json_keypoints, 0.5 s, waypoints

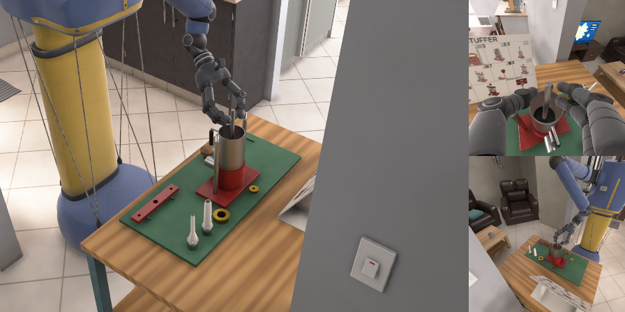R 852 -196 1151, 77 -29 -57, -34 -94 2, 34, tips 0 -29 177, 15 27 178, -15 27 178. Base. Camera 1561 -1261 2030, -42 65 -63, 82 58 5
{"arm": {"points": [759.3, -161.4, 1218.4, 861.1, -170.5, 1150.1, 843.0, -221.2, 1151.0], "thumb": [0.0, -28.9, 176.6], "index": [15.2, 27.4, 178.4], "middle": [-15.2, 27.5, 178.1]}, "base": [0.0, 0.0, 0.000]}

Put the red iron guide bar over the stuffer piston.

{"arm": {"points": [716.4, -171.9, 1229.4, 815.8, -174.1, 1154.3, 788.1, -235.6, 1149.7], "thumb": [0.0, -35.9, 176.6], "index": [15.2, 34.4, 178.4], "middle": [-15.2, 34.5, 178.0]}}
